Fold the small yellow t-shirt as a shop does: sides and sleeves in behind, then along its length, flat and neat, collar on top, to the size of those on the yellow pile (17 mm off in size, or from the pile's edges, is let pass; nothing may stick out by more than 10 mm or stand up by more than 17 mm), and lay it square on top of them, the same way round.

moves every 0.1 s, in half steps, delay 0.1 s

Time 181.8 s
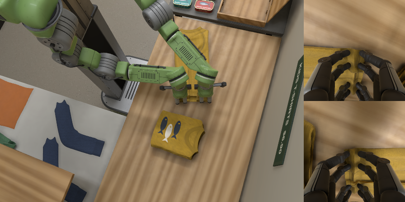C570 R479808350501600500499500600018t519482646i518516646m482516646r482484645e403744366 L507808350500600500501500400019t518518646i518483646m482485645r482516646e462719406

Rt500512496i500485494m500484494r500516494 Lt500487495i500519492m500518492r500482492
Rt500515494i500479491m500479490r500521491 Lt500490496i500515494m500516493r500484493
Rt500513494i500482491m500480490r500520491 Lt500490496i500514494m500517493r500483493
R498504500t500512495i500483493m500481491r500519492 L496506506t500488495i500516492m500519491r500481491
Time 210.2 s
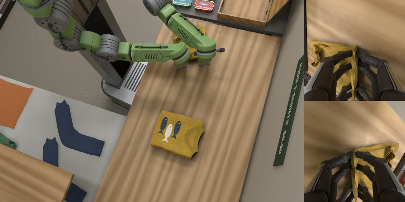C570 R479806400497594534494465594002t519490644i518508643m482510644r482490644e404740386 L508806402498594534506534406004t519510644i518490644m482490644r482511644e458737438

R498462508488500498500 L498464508488500498500
R498456508484500499500 L498456510484500499500
R498452510482500499500 L498452512482500499500
R498450510480498501500 L498450512482498499500
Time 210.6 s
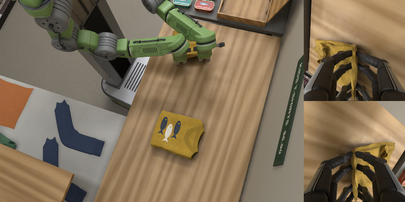C570 R479798401499597525494475597002t519490644i518508643m482510644r482490644e403737388 L508797403499597524506524403004t519510644i518490643m482490644r482511644e454739444

R500452510480498501500 L498452512480496501500i500534478
R500452508480496499500 L500452510480496501500t500476486
R498454506480496499500 L500454510480496499500i500534478
R498452504480494499500 L498454510480494499500
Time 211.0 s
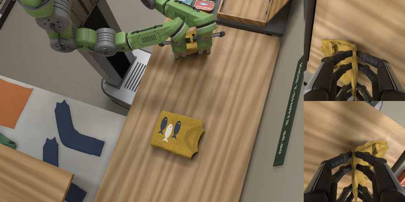C570 R479787402499600510491490599002t519490644i518508643m482510643r482490644e403734391 L508787405499600509509509401004t519510644i518491643m482491644r482511644e452740451

R500452502480494499500 L498454508482494499500r500463476
R502454498480492497500 L500452506482492497500
R502454496480490497500r500536476 L502454506482490497500
R504456494482490499500 L502456504482490497500
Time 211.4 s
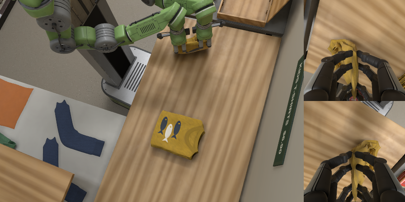C570 R480777402501600495486505599001t519490644i518507643m482509643r482489644e405730393 L508777406501600495514495401004t518511644i518491643m482491644r482512645e450740455

R506456492482490499500t499525485 L502456504482488499500r500462475
R506458492484488497500 L504458504484488499500
R504460492484486497500m500466478 L504460504486486498500
R504462490486486498500 L500462500486486496500
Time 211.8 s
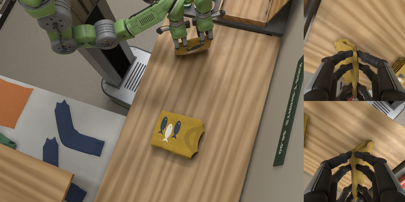C570 R482767399505598481477519595001t519490644i518507642m482509643r482489645e406727395 L509767406504598481523481405003t518511644i518491643m482492644r482512645e450740458

R506464490486486498500 L500464500486486496500
R506466486486484496500 L500468502488484496500
R506468486488484496500e500492502 L500468500488484496500
R505470484488484496500e496488500 L500468500488484496500
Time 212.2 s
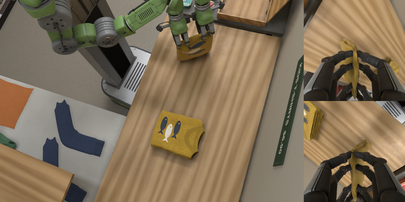C570 R483761397509596473468528590001t519490644i518507642m482509643r482489645e407725396 L510761406509596474532472409003t518511644i518491643m482492643r482512645e449741459

R505470484488482494500e494492498 L500468498490482496500
R505470482490480494500e496502498 L500470498490480496500e502500498
R507470480492480494500i500468480 L500470498490480496500e492498502
R507472480492480494500e500504498 L500472498492480494500e494502502
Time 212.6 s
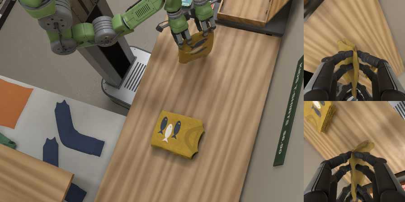C570 R485754393516593468457536583001t519489644i518507642m482509643r482489645e406724395 L511754406516593468543464417003t518511644i518491643m482492643r482512645e448741460

R509474482490480494500 L498474498492480494500
R509476480492480494500t500526485 L498476496492480496500
R509476480494482496500 L500476496494480496500
R509478482494482496500r500537475 L502478496494480496500
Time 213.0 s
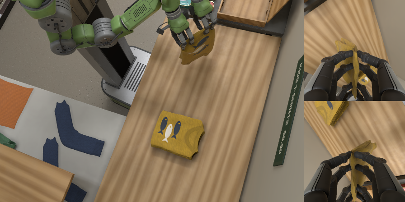C570 R488748388525590466446543573001t519489645i518506642m482509643r482489645e405726395 L511748405525590465554457428003t518511644i518491643m482492643r482513645e448742460

R511480482494480496500m500466478 L500480496494482496500
R511480482494480496500 L500480496496482494500
R511480482494480494500 L500480496496480494500
R513480482494480494500 L500480494494480496500
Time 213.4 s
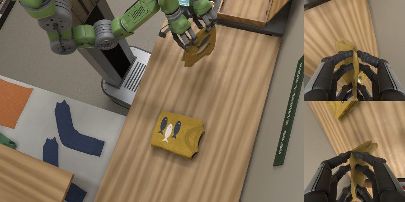C570 R492744384533588466438547562001t519489645i518506642m482509643r482489645e405728394 L512744404533588466562453438003t518511644i518491643m482492643r482513645e447743458

R513480482496480496500 L500482494496480496500
R515482480496482496500 L500482494496480496500
R515482480496480494500 L502482494496480496500
R515484482496480494500 L502484492496480494500
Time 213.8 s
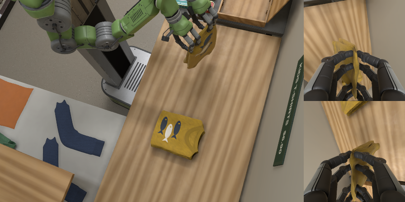C570 R496740379540586469431551551001t520489645i518506642m482509643r482489645e406729392 L513741403540586469569449449003t518511644i518491643m482493643r482513645e447742456

R517484481496480494500t499527484 L502484490496480494500
R517484479496480494500 L500484490498480496500
R517486481498478496500 L500484492498478496500
R519486481498478496500 L502486490498478496500
